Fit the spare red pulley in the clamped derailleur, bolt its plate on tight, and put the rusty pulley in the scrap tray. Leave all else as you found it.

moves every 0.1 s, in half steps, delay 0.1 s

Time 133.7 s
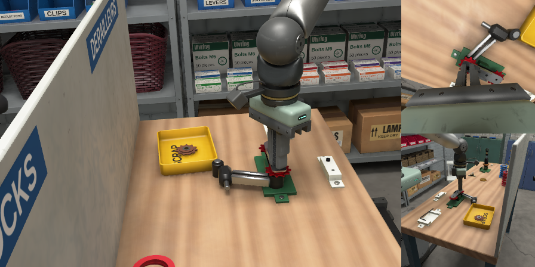C527 R527621451500600500444499583007e582526512

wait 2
R500500500498546501500
R500500500498592501500
R500500500500606500500
R500500500499606498500
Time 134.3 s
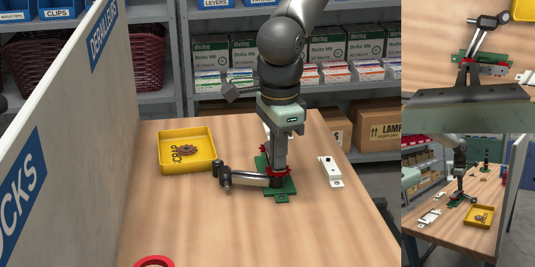C527 R527621451500600500496500600007e584520508

R500500500499608498500e506470469
R500500500500608500500
R500500500502606499500
R500500500502606499500
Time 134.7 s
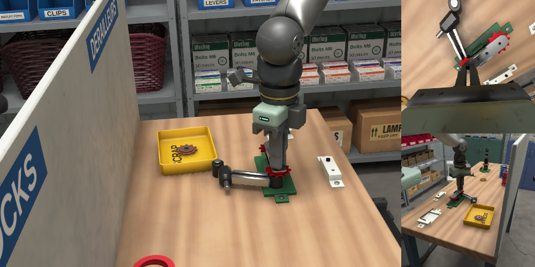C527 R527621451500600500571500571007e585513500

R500500500500608500500e509476463
R500500500500608500500
R500500500500608500500
R500500500500606500500
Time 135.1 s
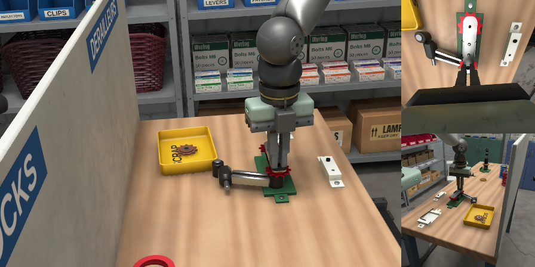C527 R527621451500600499600500496007e587507491

R500500500502606499500
R500500500501608498500e505484464
R500500500499608498500
R500500500500606500500
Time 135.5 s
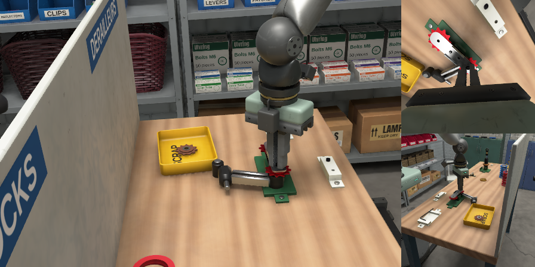C527 R527621451500600500565500424007e588504482

R500500500500606500500
R500500500500608500500
R500500500500608500500e504492470
R500500500500606500500
